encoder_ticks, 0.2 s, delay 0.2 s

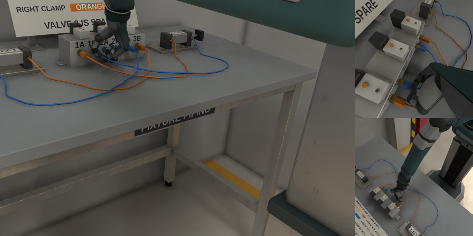R joints 8 73 79 15 99, 666 -53 28, 36 55 -75, -9 -78 -62, 0, tips 18 39 105, 20 49 106, 7 45 63. Torso joints 818. Camera -226 462 358, 66 -62 -43, -65 -76 9
2138,2879,2945,2215,3178,0,18,39,105,20,49,106,7,45,63,818

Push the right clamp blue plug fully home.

2140,2864,2974,2195,3174,0,19,52,98,22,36,97,7,44,63,818
